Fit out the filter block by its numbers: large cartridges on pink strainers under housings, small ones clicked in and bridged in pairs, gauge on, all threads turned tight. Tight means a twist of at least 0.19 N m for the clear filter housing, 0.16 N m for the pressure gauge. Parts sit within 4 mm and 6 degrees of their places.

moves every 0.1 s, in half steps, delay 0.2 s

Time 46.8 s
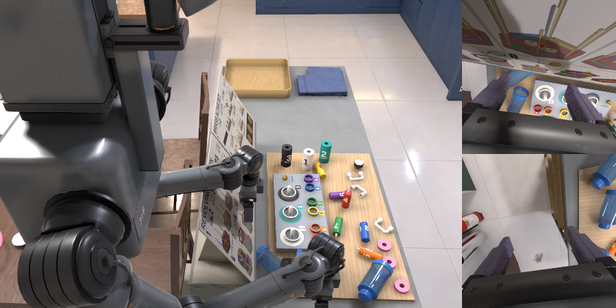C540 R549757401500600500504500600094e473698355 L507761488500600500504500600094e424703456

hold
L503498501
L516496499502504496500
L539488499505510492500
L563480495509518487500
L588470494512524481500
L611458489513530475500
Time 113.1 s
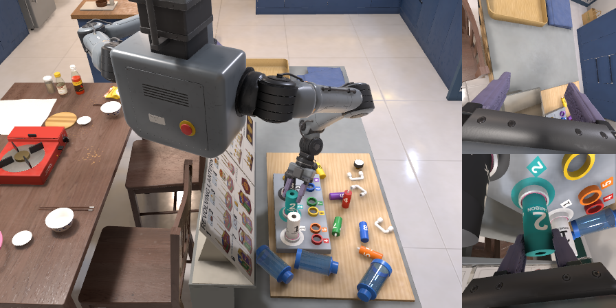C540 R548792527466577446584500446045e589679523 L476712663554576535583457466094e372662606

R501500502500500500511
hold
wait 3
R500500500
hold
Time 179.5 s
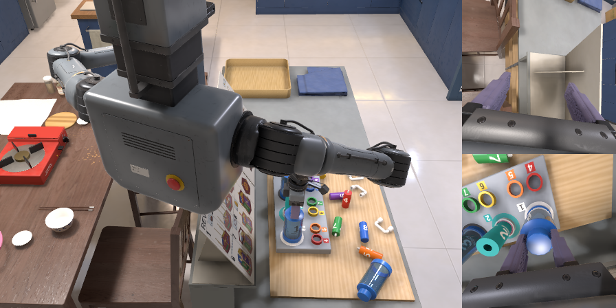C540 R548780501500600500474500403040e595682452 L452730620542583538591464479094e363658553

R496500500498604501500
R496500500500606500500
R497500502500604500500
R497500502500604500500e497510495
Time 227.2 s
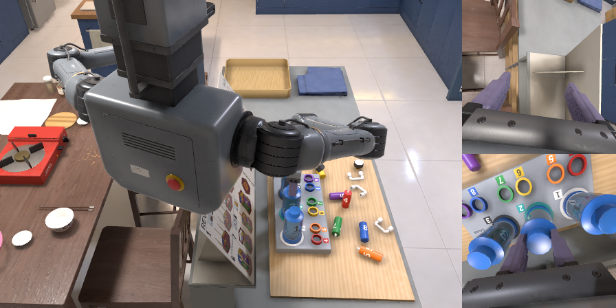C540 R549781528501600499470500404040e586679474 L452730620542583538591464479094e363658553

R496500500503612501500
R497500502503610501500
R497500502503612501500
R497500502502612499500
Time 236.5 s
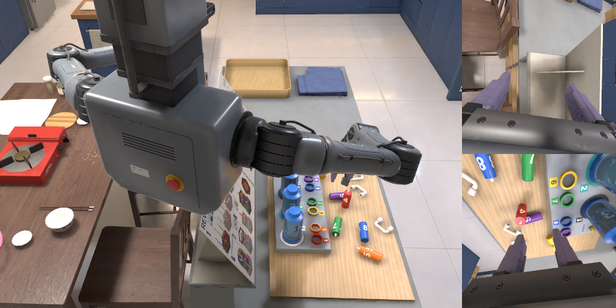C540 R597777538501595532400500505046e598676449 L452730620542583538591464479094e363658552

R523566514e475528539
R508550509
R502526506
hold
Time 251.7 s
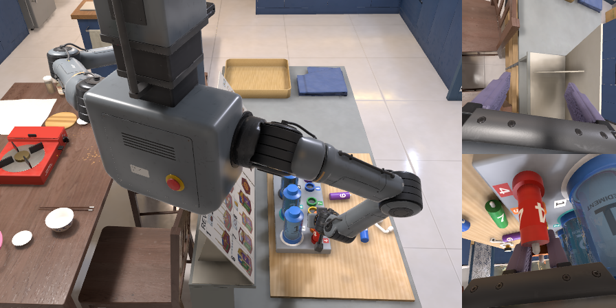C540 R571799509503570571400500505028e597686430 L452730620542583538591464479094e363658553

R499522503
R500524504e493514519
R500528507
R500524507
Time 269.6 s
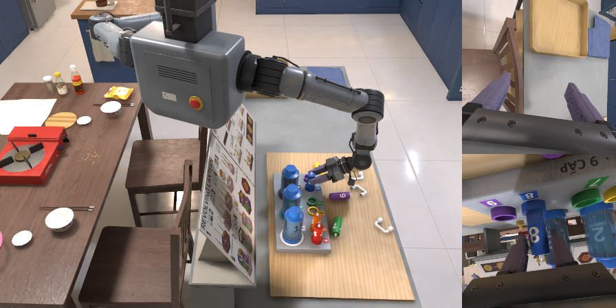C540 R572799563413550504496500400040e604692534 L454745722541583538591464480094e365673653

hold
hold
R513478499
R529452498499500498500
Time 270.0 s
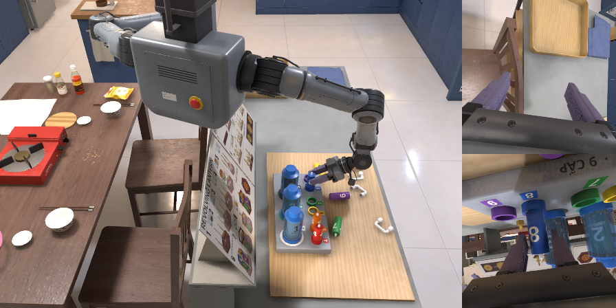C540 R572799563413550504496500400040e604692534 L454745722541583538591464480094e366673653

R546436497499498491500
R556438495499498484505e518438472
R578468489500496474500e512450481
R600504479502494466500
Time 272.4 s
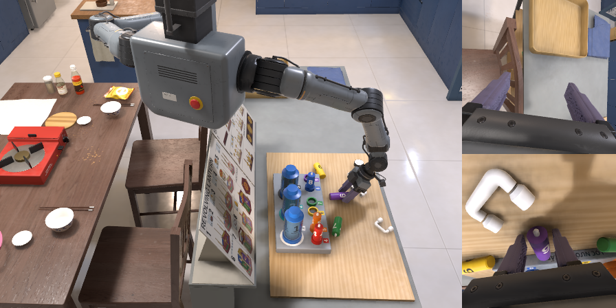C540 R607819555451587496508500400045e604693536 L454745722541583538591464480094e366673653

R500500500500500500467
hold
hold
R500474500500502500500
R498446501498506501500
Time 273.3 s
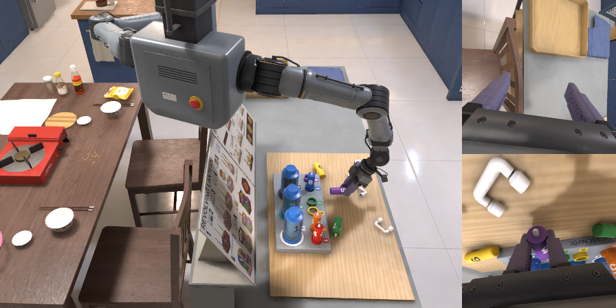C540 R607810555450586497500496400028e606686531 L454745722541583538591464480094e365673653

R475458513454572513500
R469464518449572513500
R462470522446572513500
R459474526445570514500
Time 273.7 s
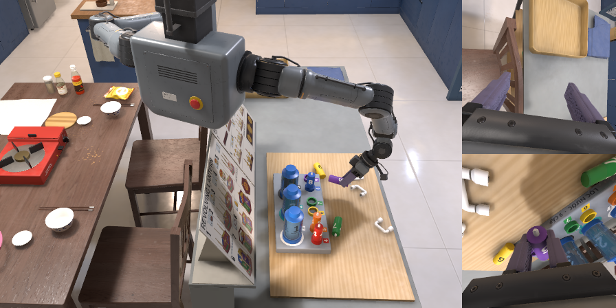C540 R603800558442581498456467417028e607683527 L454745722541583538591464480094e365673653

R457474525443570515500
R458474527441568516500
R458474524439566515500
R458476524439564515500
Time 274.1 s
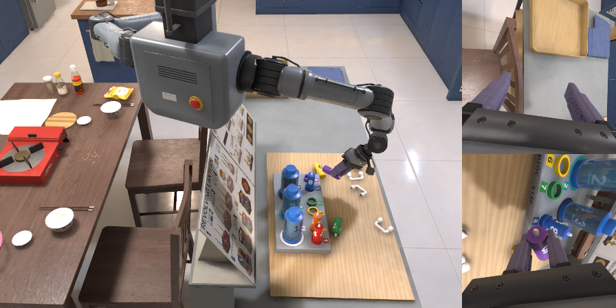C540 R594794563433575499429436470028e606684526 L454745722541583538591464480094e365673653

R459476526436564515500e499504503
R459474526434562516500
R459474526432558517500
R460478523431556518500
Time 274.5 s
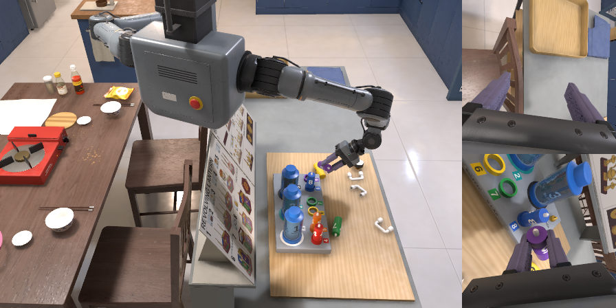C540 R585788568425567501438431537028e606685527 L454745722541583538591464480094e366673653

R461488525430556516500
R465502522430552516500
R474522514436544515500
R485536510446536513500
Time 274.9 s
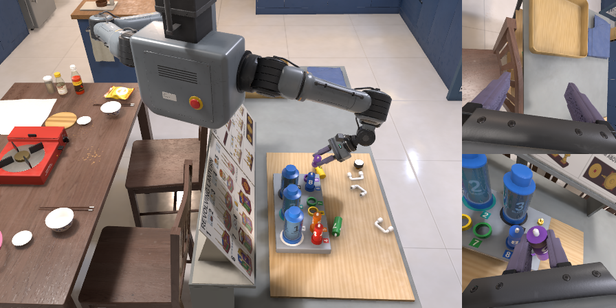C540 R576784574418558502473459587028e605688528 L454745722541583538591464480094e366673653

R493542504465524508500
R497542502482514505500
R500526500491506501500
hold
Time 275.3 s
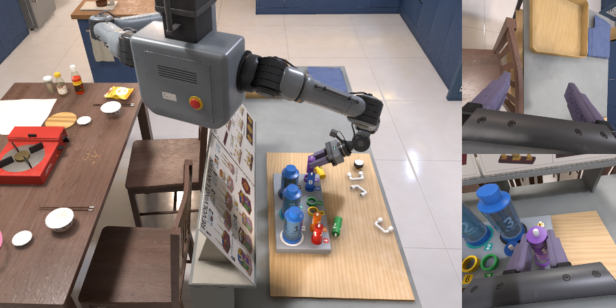C540 R572791576414551503502496600028e602697535 L454745722541583538591464480094e366673653

hold
R500500500
hold
hold
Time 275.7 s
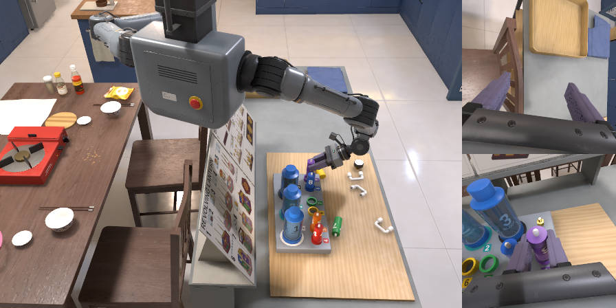C540 R572794576414550504504500600028e600700537 L454745722541583538591464480094e366673653

R500506500
R497514499501500502500e499504513
R497520499
R501520502
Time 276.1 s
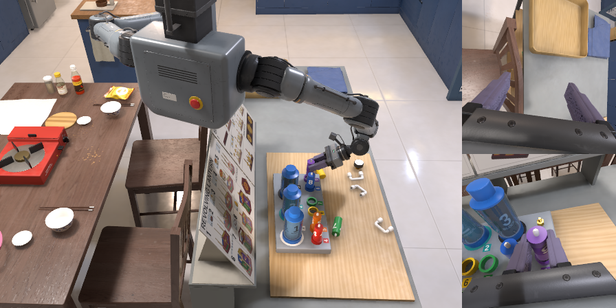C540 R572795576414550504504500600028e600700537 L454745722541583538591464480094e366673653

R501512502
hold
hold
R497512499
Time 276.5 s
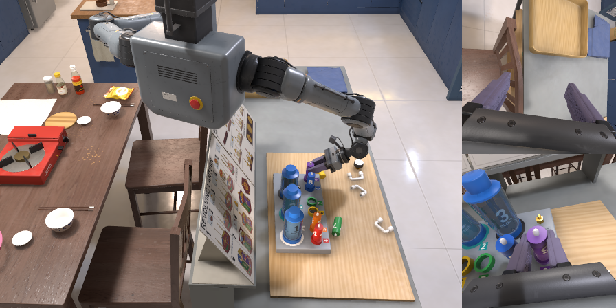C540 R572798576413549504504500600028e599702541 L454745722541583538591464480094e366673653

R496520500
R494522502
R493524500
R493522500
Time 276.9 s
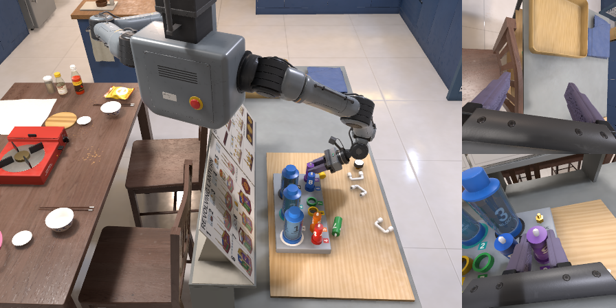C540 R572799576413549504505500600028e598703542 L454745722541583538591464480094e366673653

R493516500
R496510500
R497504499
R497498499
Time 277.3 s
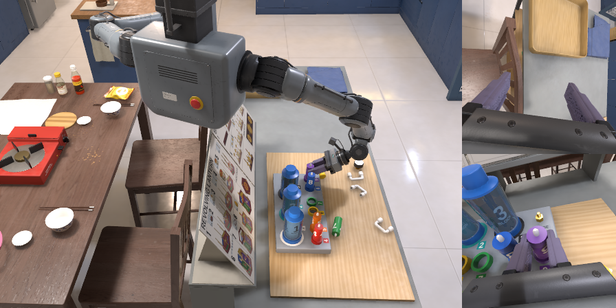C540 R572800576413549504505500600028e598704543 L455745722541583538591464480094e366673653

R498496501
hold
hold
R500496500500500500512
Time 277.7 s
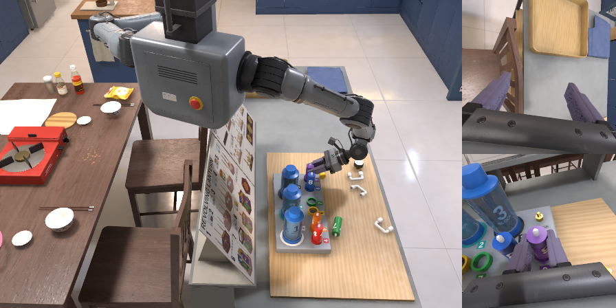C540 R572800576414550504504500600028e598703542 L454745722541583538591464480094e365673653

hold
hold
hold
hold
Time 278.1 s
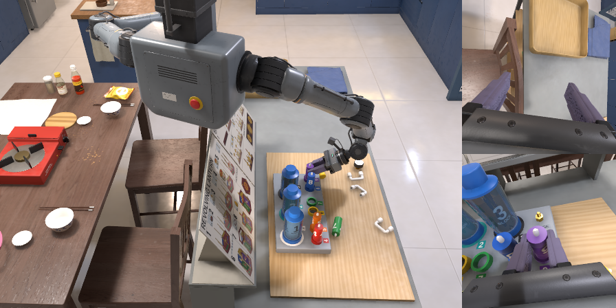C540 R572800576414551504504500600028e599703541 L454745722541583538591464480094e365673653

hold
hold
hold
R514478500
R526456500500498500500e519462493
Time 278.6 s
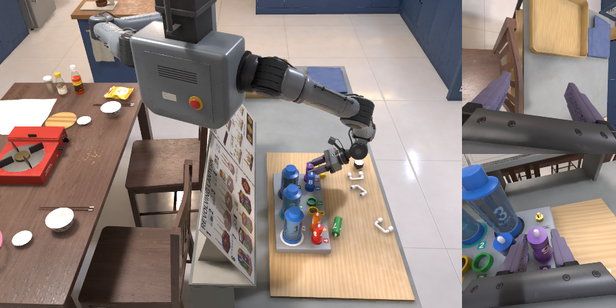C540 R572799576414550504504500600040e599703541 L454745722541583538591464480094e365673653

R534448497504494495500e526450486
R532450499510486489500e524448485
R528462503517474482500e520448494
R523474514521464477505e514454503
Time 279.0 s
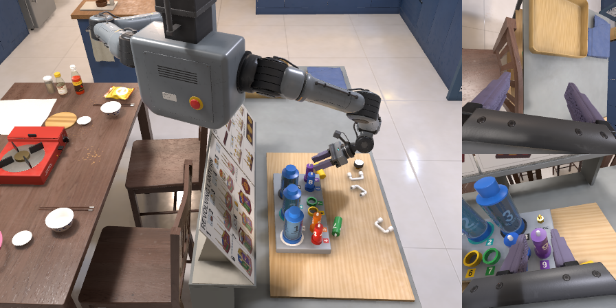C540 R578791576415552502501497600040e602696539 L454745722541583538591464480094e365673653

R516492525523458473500
R510506534522452472500
R506514539521448473500
R505518542520446475500
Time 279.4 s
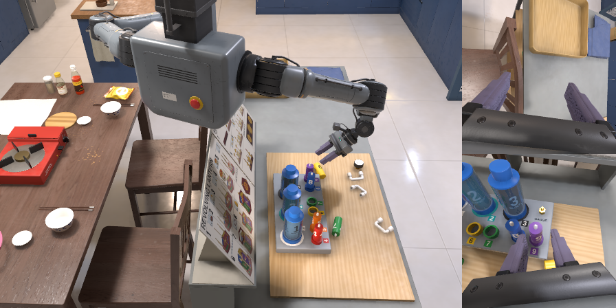C540 R582786580427568490472484594040e605687539 L454745722541583538591464480094e366673653

R506520539517446478500
R504518540514444477500
R504518540510442479500
R504518540510442482500e479492575
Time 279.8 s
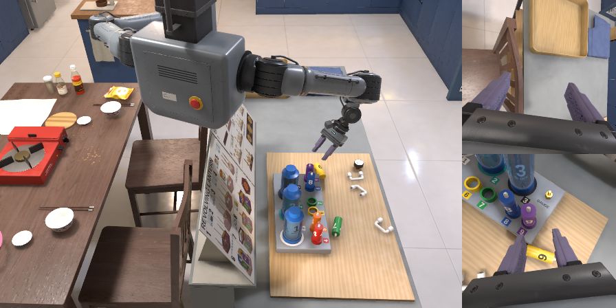C540 R583790588449582474433481572045e604685550 L454745722541583538591464480094e366673653

R507516541505442482500e471490578
R509516540502440485500e462488586
R507524533499440487500e454496588
R507532526496442486500
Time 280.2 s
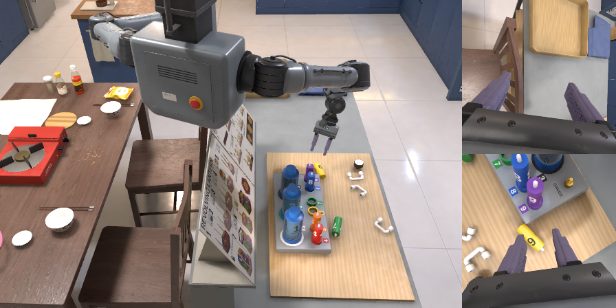C540 R585794597475589462407488534045e599684566 L454745722541583538591464480094e366673653

R507536512493446488500
R507538500492454491500
R506538494493468493500
R505536492497482495500
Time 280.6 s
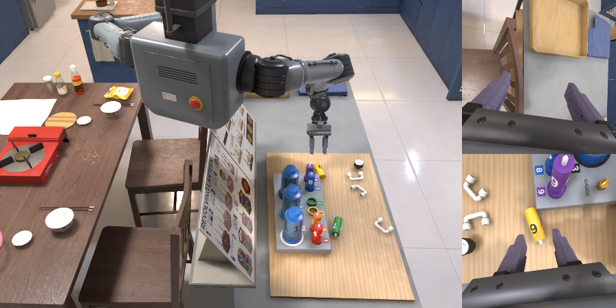C540 R586801602501588453400497492045e588685583 L454745722541583538591464480094e365673653

R501522494
R501508497
R501500502500500500500
hold
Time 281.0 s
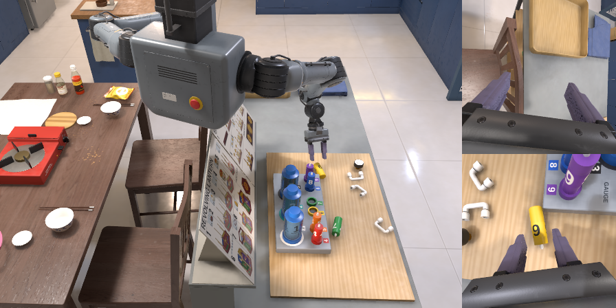C540 R587807601510587452402500480045e583690587 L454745722541583538591464480094e366673653

R499504498
R502526492
R504546488498500501500
R502552485
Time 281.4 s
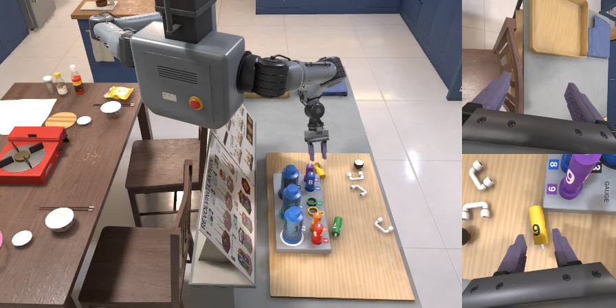C540 R587808601510587452402500480045e583691587 L454745722541583538591464480094e365673653

R502546489500500500460
R503528493501500497460
R501510497502500499460
R500502500500500500500
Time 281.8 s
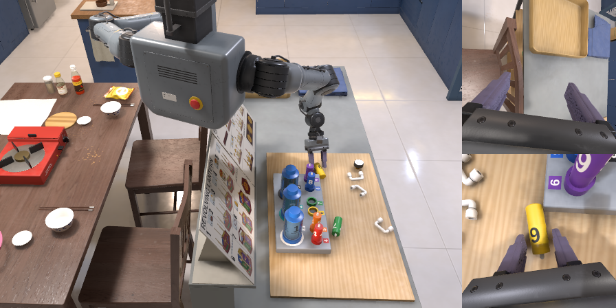C540 R588818598509587451402499480045e578699587 L454745722541583538591464480094e365673653

hold
R500500500500498500467
hold
R500500500500500500500
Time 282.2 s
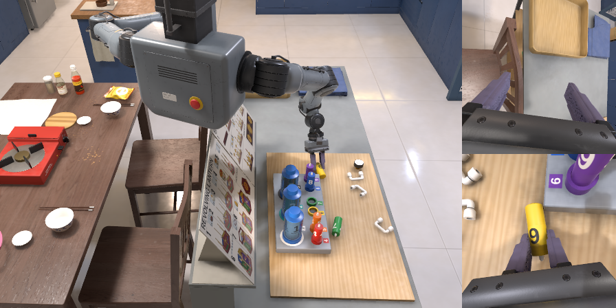C540 R588819598510587451402500480029e577700587 L454745722541583538591464480094e365673653

hold
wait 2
R500472500
R499442498499498503500
R500418496497492514500
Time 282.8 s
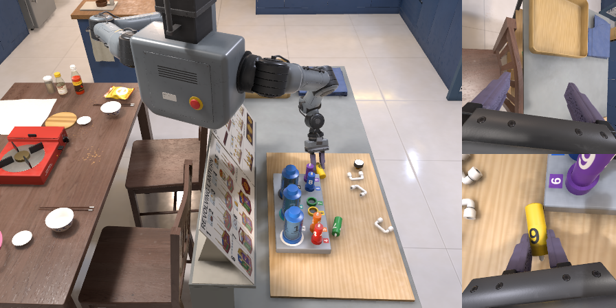C540 R588819597510587451402500480028e577700587 L454745722541583538591464480094e365673653

R495406492495482527500
R490400485495472541500
R486398478497464554500e550426463
R482398464501458561500e552428451
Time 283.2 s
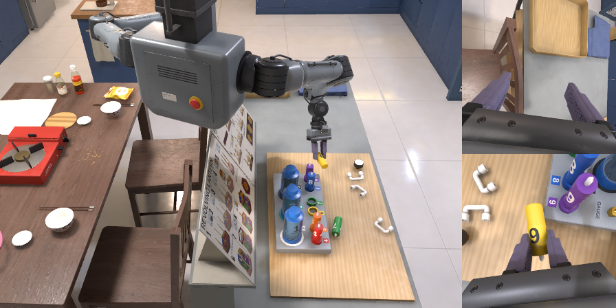C540 R587800596503587451406486470028e588687583 L454745722541583538591464480094e365673653

R478404447505456563500e551434435
R475438419507458564500
R471472395510458565500
R468490383516460566500
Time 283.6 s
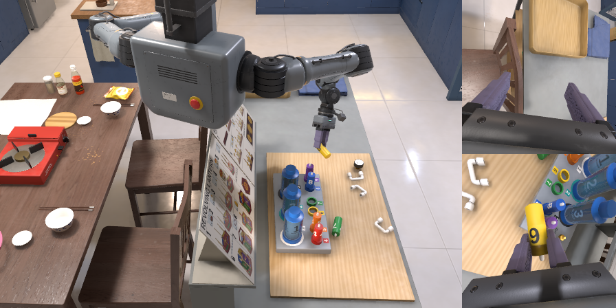C540 R583779587480584450435450443028e599671571 L454745722541583538591464480094e365673653

R469494384520462565500
R473496387525462562500e518496406
R475494390530464562500e511500405
R476492392532466562500e506510409
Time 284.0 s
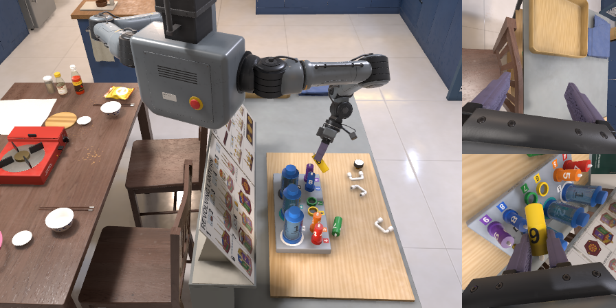C540 R576777562456575450484439422028e607669549 L454745722541583538591464480094e365673653

R478494393537468562500e500514415
R482510405540472560500e496522438
R489532422540476555500e493534474
R494556449535480544500e492554510
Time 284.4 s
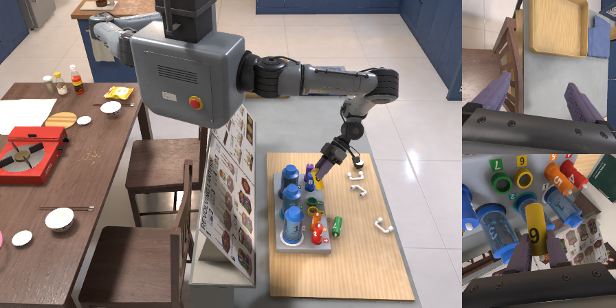C540 R571776538435562455528465411028e609671529 L454745722541583538591464480094e365673653

R497572476528486532500e489566538
R498568494516492518500e487558544
R502552499e489540531
R502528499503500501500
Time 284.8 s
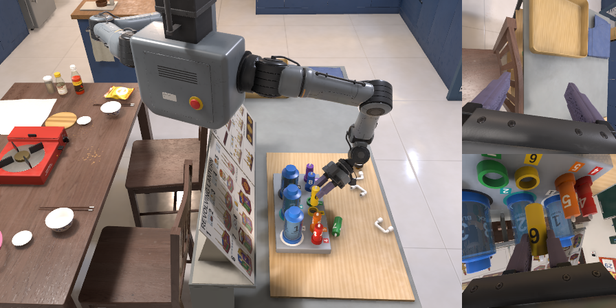C540 R570788529423550459546497411028e607682530 L454745722541583538591464480094e365673653

hold
hold
hold
R503506501
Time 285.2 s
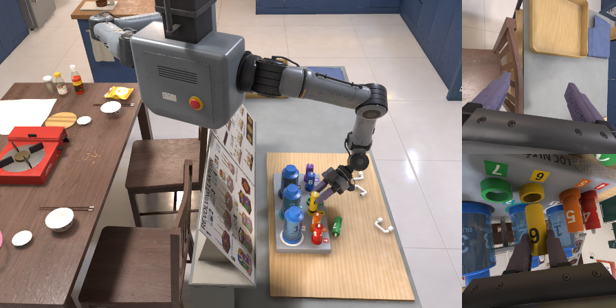C540 R570793529423550460546500411028e606688534 L454745722541583538591464480094e365673653

R504510502499500498500
R503512501
R503514501
R503516501
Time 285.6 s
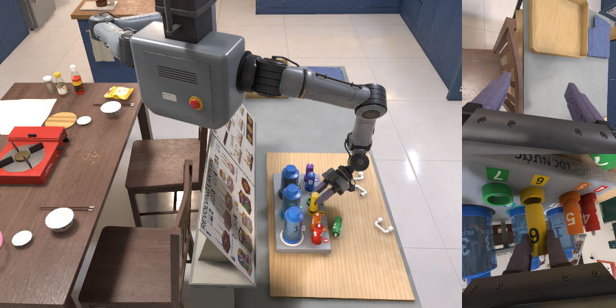C540 R570795529423550460546499411028e605688535 L454745722541583538591464480094e365673653

R500518500
hold
R500504500
hold
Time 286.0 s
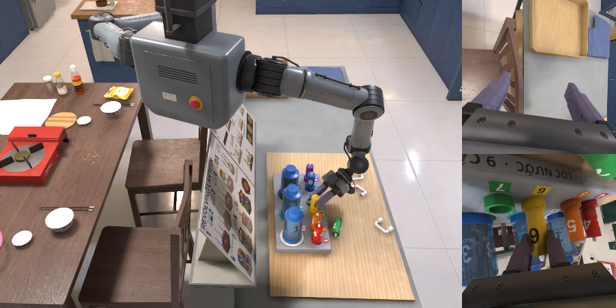C540 R571798529423550460546499411028e604691537 L454745722541583538591464480094e365673653

hold
R497512499
R496520498
R495522496
R493524497
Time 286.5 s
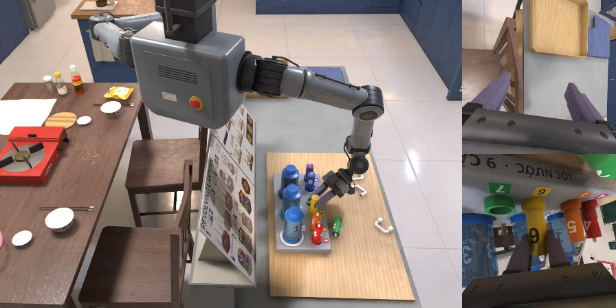C540 R571799529423550460546499411028e604692538 L454745722541583538591464480094e365673653

R493518497
R493518497502498496500
R496512498
R496504498
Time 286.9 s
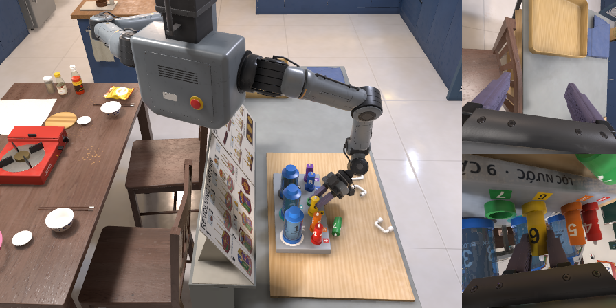C540 R571800529422549460545499411028e603694539 L455745722541583538591464480094e366673653

R499500498
R500498500
R500496500
hold
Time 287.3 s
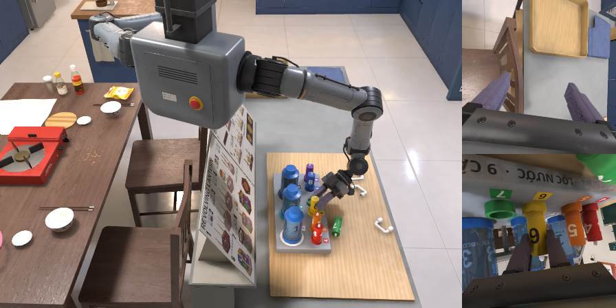C540 R571800529423550460546499411028e604693538 L454745722541583538591464480094e365673653

hold
R500496500498500501512
hold
hold
hold
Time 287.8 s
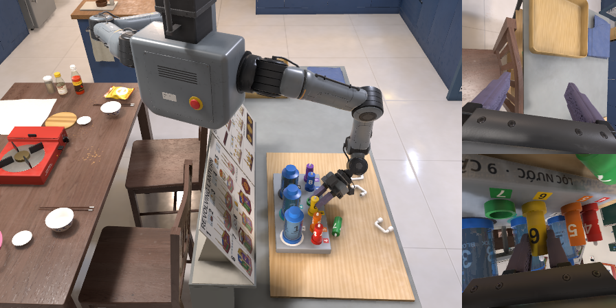C540 R570800529424551460546499411028e604692538 L454745722541583538591464480094e365673653

hold
R503500501
hold
hold
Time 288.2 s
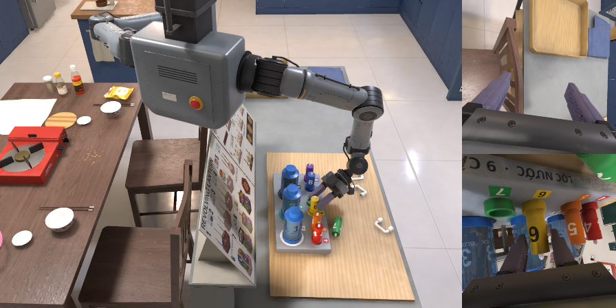C540 R571799529424550460546499411040e604692538 L454745722541583538591464480094e365673653

hold
R513476506
R525452513502498499500
R533448515508494495500
